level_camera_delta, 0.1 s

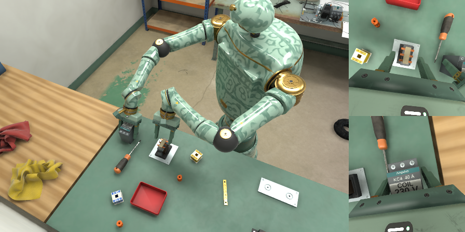R -256 962 643, -20 89 -41, -90 0 43, 74. L -73 898 567, -19 90 -39, -90 1 44, 60. Base. Camera 1006, -2 79 61, 100 2 0

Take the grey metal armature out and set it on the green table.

R500500500500500500500 L500520500500500500500 B500500500
